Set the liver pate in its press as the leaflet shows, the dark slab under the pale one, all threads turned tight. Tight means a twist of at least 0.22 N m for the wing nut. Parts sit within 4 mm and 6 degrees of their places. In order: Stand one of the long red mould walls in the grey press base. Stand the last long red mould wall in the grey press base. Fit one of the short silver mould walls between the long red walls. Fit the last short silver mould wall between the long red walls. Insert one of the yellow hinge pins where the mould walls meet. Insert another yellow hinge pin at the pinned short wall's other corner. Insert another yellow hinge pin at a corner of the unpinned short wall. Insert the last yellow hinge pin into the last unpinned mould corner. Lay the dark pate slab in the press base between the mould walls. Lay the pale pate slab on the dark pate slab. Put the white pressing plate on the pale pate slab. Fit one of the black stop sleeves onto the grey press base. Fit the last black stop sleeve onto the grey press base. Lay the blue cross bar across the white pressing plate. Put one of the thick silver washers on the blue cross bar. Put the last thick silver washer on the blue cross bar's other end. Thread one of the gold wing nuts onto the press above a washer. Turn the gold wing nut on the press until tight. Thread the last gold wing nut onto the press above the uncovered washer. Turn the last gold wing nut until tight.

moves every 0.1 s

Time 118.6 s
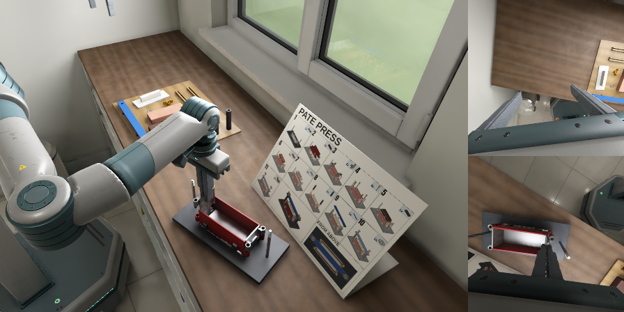C543 R488675396500600500422501563003e429612335 L365629614500600500576500435128e282576598

R498506500
R498506500
R498506500
R499506500
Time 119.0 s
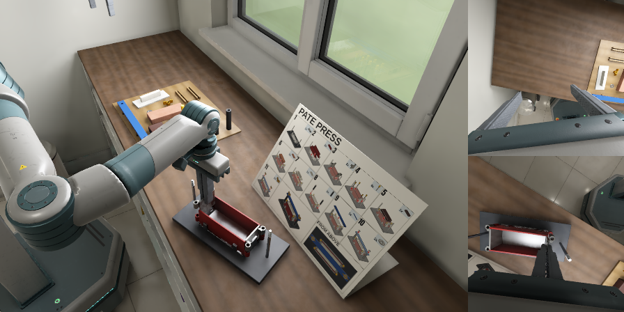C543 R488677396500600500422501563003e429612335 L365629614500600500576500435128e282576598

R499506500
R499506500
R499506500
R499506500
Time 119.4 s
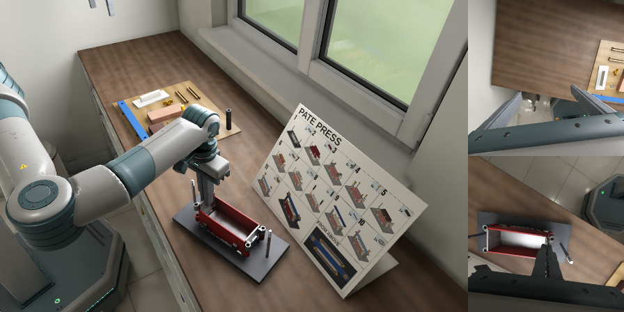C543 R488680396500600500422500563003e429612335 L365629614500600500576500435128e282576598

R499506500
R498506500
R498506500
R499506500
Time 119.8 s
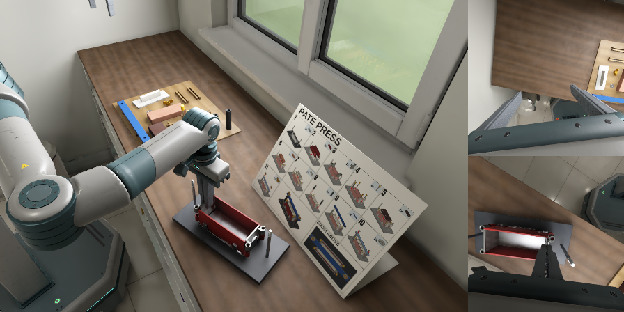C543 R488682396500600500422501563003e429612335 L365629614500600500576500435128e282576598

R499506500
R499506500
R499506499
R499505499
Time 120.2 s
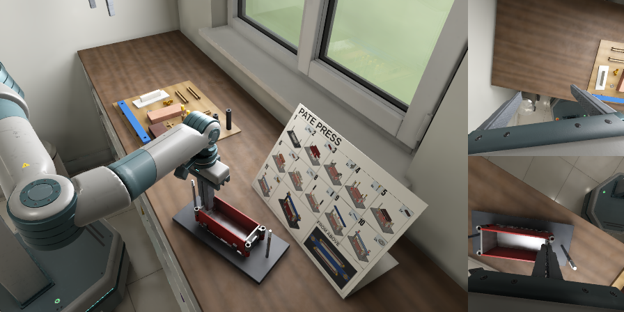C543 R488685396500600500422501563003e429612335 L365629614500600500576500435128e282576598

hold
R499498500
hold
hold
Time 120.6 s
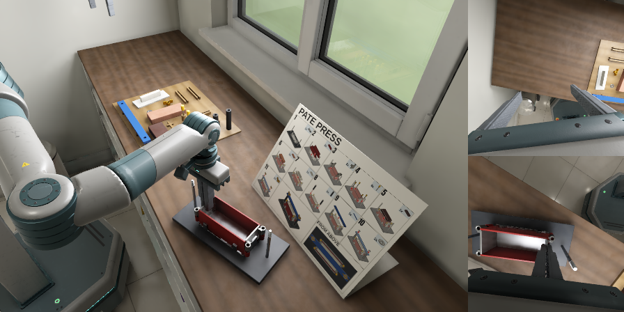C543 R488685396500600500422501563003e430612335 L365629614500600500576500435128e283576598

hold
hold
hold
R498499500500500500519
hold
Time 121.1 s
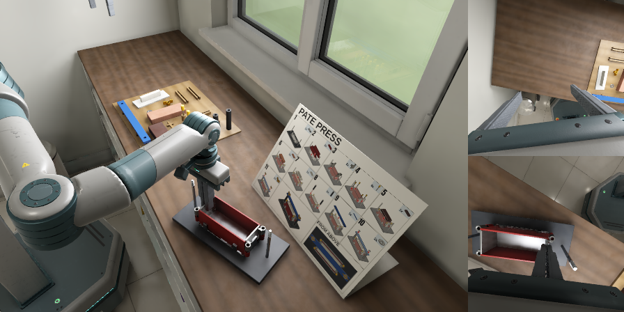C543 R488685396500600500422501563011e429612335 L365629614500600500576500435128e282576598

hold
hold
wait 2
R499490500
R499480500
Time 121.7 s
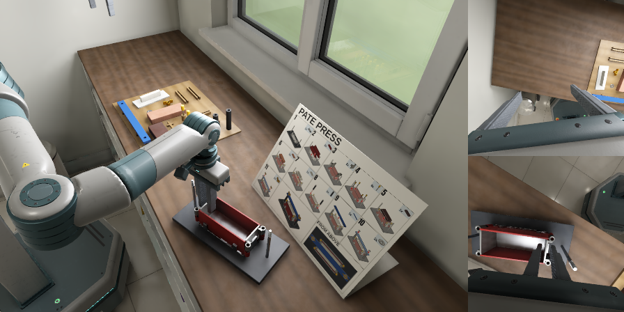C543 R488685396500600500422500563022e429612335 L365629614500600500576500435128e282576598

R499461500
R498445501
R497435510e511498509
R496436523499500500506
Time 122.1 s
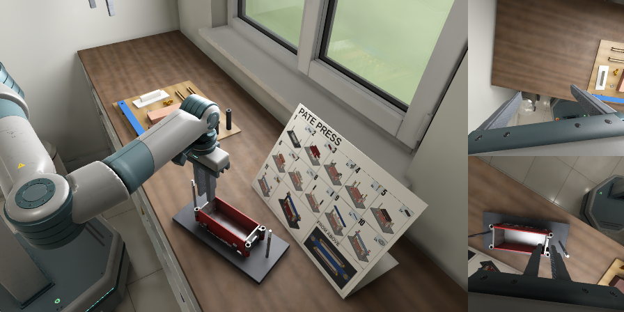C543 R488671397500600500422500563022e430611335 L365629614500600500576500435128e282576598

R494453544
R491475561
R489492574
R488501580
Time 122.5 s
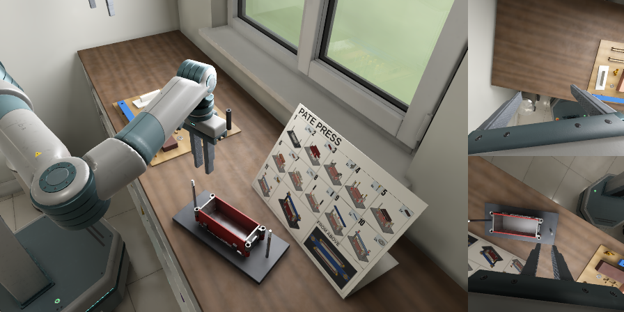C543 R486660413500600499422501563028e439607343 L365629614500600500576500435128e282576598

R488503582
R488505583
R487505583
R488505583
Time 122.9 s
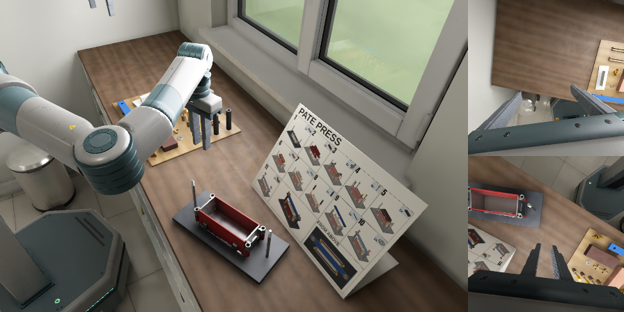C543 R482662438500600498422501563028e452603360 L365629614500600500576500435128e282576598

R488505583
R488505583
R488505582e530489572
R488505579
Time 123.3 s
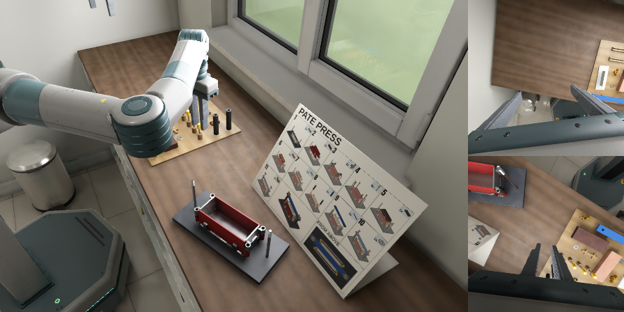C543 R479664463500600498422501563028e463600381 L365629614500600500576500435128e282576598

R489511570
R491518558
R493526539501500500500
R496530522
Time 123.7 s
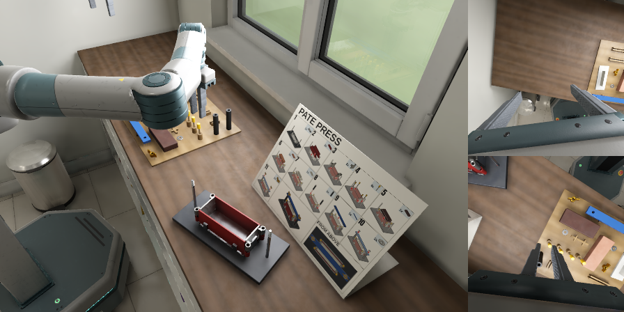C543 R476669483500600498422501563028e468599399 L365629614500600500576500435128e282576598

R498526509
R499519503
R499510501
hold
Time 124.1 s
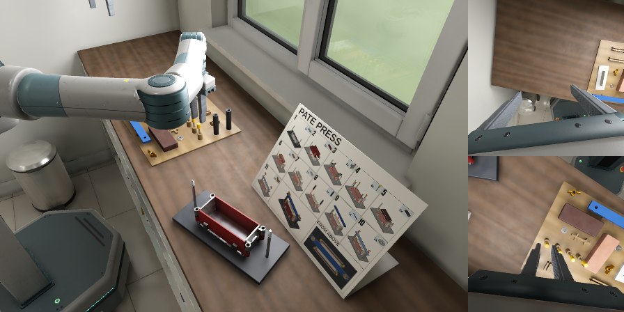C543 R475676485500600499422500563028e468601401 L365629614500600500576500435128e282576598

R499501500
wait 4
R499499499
hold
hold
R498504499
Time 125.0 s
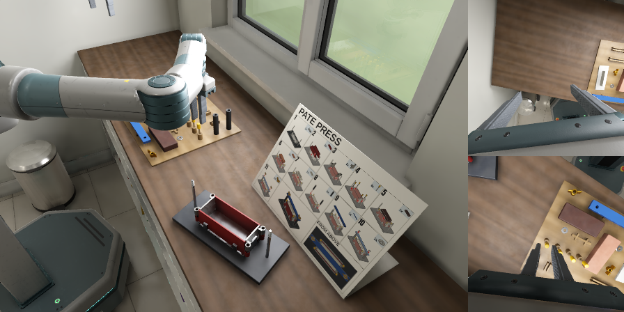C543 R475676485500600499422500563028e468602401 L365629614500600500576500435128e282576598

R497509499
R497514499
R497516500
R498514500
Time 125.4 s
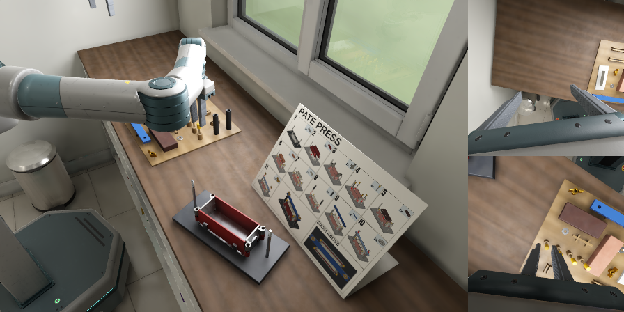C543 R475680485500600499422500563028e468603401 L365629614500600500576500435128e282576598

R498510500
R499505500
hold
hold
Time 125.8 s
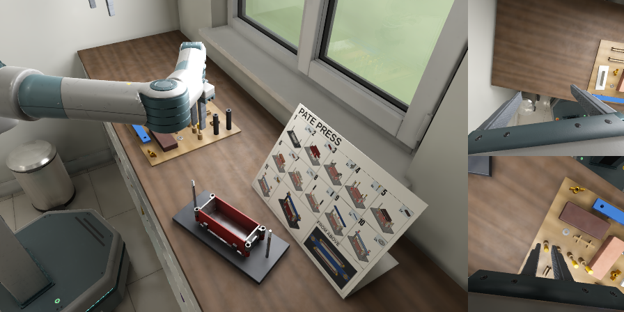C543 R475683485500600499422500563028e468604401 L365629614500600500576500435128e282576598

hold
R499499499500500500472
hold
hold
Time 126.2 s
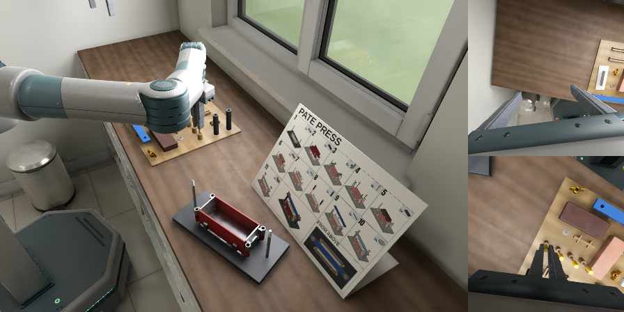C543 R475683485500600499422500563011e468604401 L365629614500600500576500435128e282576598

hold
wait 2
R499491500e500494502
R499481500
R499461500
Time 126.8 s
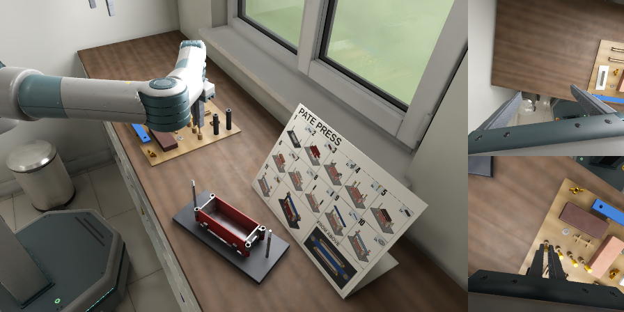C543 R475681485500600499422500563011e468603401 L365629614500600500576500435128e282576598

R499445497
R505439484
R512444467
R521460448
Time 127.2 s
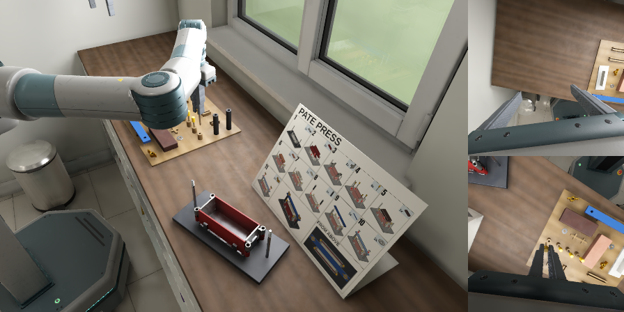C543 R477663480500600500422500563011e467598397 L365629614500600500576500435128e282576598

R527476435e485498449
R530487427
R532491424
R532493423
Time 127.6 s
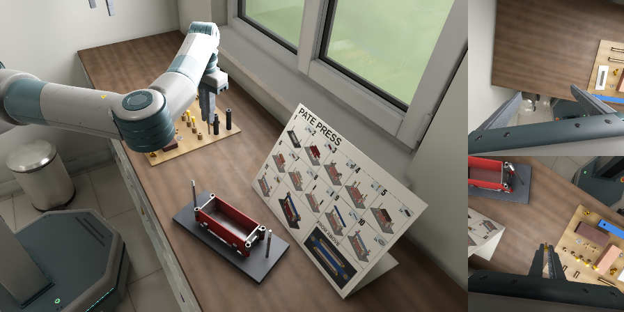C543 R487658459500600500422500563011e462598380 L365629614500600500576500435128e282576598

R532493423499500500500
R532493423
R532494423
R532494423499500500500
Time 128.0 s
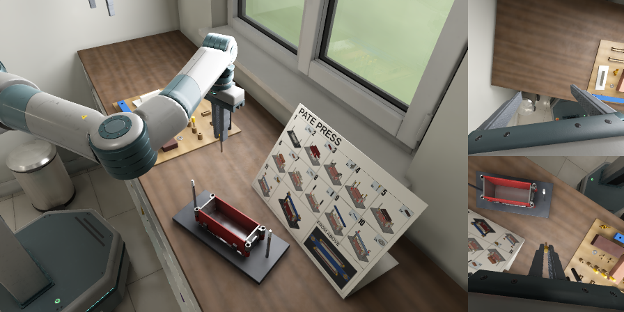C543 R498657435499600500422500563011e455601365 L365629614500600500576500435128e282576598

R532494423
R532493423499500500500
R532493423
R532493423499500500500
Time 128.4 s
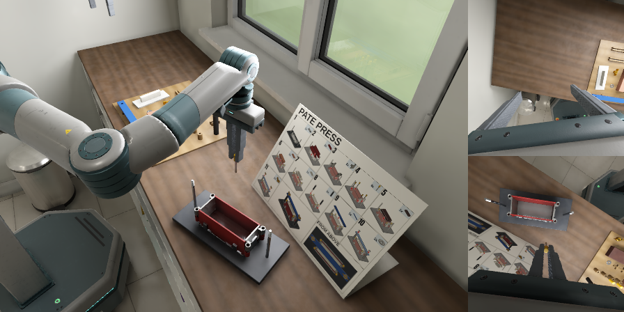C543 R509655412498600499422499563011e450604356 L365629614500600500576500435128e282576598

R532493423
R531493424
R531495426
R527502434
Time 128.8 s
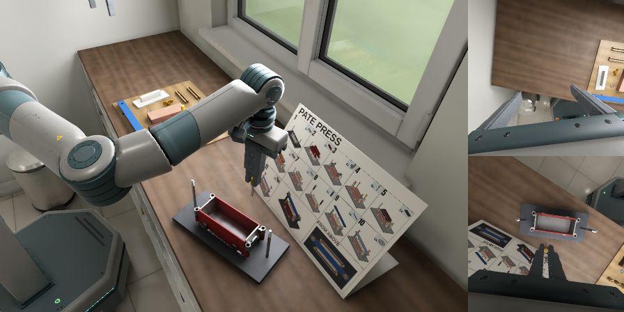C543 R520654389498600499422499563011e447604352 L365629614500600500576500435128e282576598

R523511444498500500500
R516520462
R509526478
R504524491499500499500
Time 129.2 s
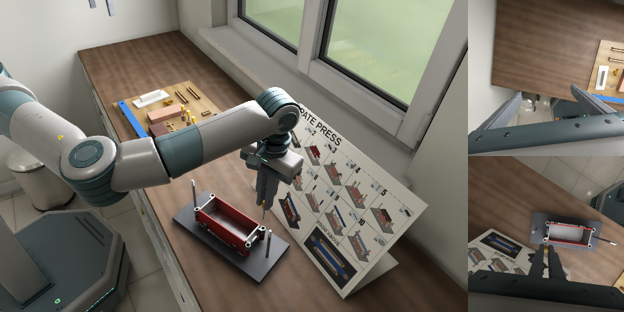C543 R525660377497600498422499563011e447605352 L365629614500600500576500435128e282576598

R500518497
R499510499
hold
hold
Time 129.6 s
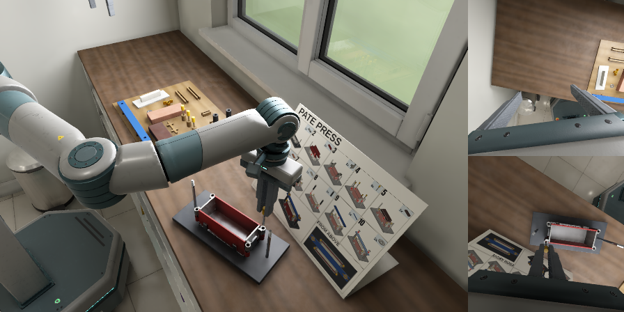C543 R525664376498600498422500563011e446605351 L365629614500600500576500435128e282576598

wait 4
R498498501
hold
hold
hold
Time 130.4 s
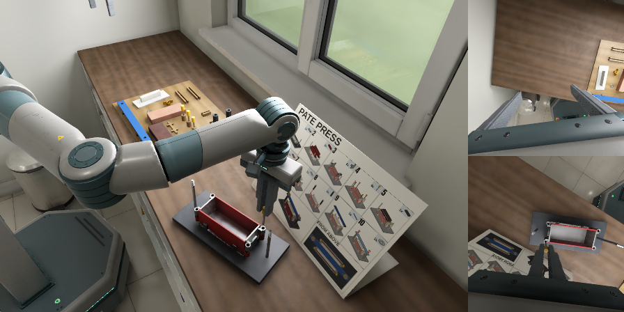C543 R525664377498600498422500563011e446605351 L365629614500600500576500435128e282576598

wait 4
R499499500
R499501500
R499503500
R499505500
R499506500
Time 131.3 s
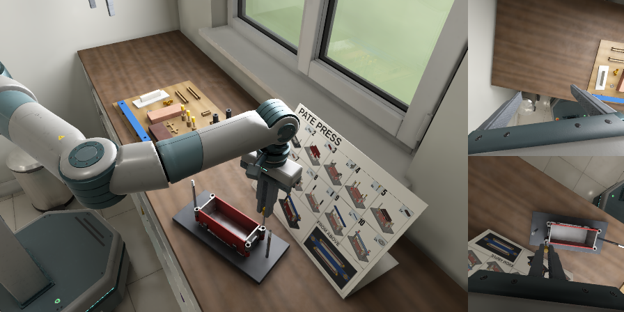C543 R526665377498600498422500563011e446605351 L365629614500600500576500435128e282576598

R499506500
R498506500
R498506500
R498506500
